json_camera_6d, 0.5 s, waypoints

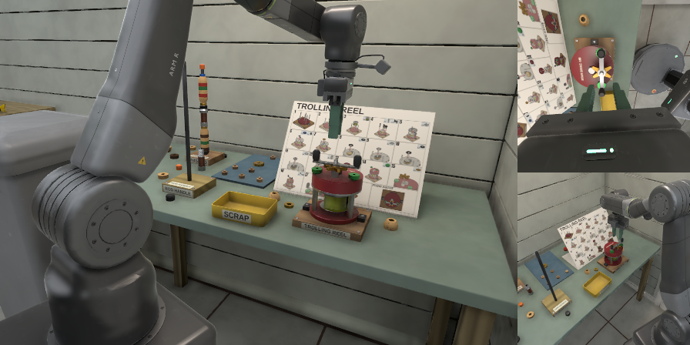R 173 -94 808, -2 94 33, -36 30 -88, 33. Base. Camera 417, 2 -94 -33
{"arm": {"position": [0.173, -0.094, 0.808], "rotation": [0.932, 0.139, -0.335, -0.362, 0.302, -0.882], "gripper": 0.033}, "base": [0.000, 0.000, 0.000]}

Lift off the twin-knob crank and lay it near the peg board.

{"arm": {"position": [0.181, -0.031, 0.831], "rotation": [0.890, 0.162, -0.426, -0.456, 0.288, -0.842], "gripper": 0.034}, "base": [0.000, 0.000, 0.000]}
